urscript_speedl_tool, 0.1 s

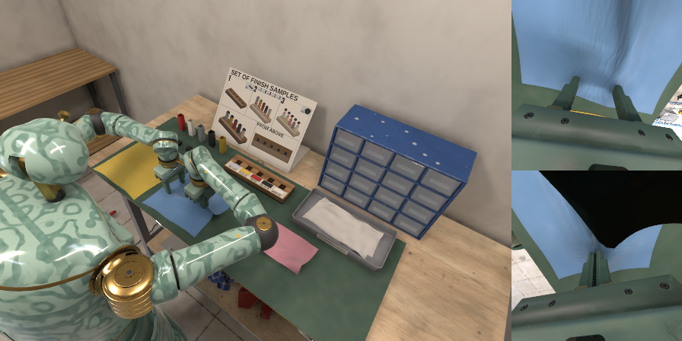R -140 837 638, 0 100 0, 62 0 79, 2. L -261 861 738, 1 100 0, -61 0 -79, 57. Base. Camera 884, 3 72 69, 100 -5 0

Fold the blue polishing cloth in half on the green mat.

speedl(in_tool([0.000, 0.000, 0.000, 0.00, 0.00, 0.00]), a=5) # right
rq_move(245) # right
speedl(in_tool([0.000, 0.001, 0.015, 0.00, 0.00, 0.00]), a=5) # left
rq_move(122) # left
set_base([0.000, 0.000, 0.00])
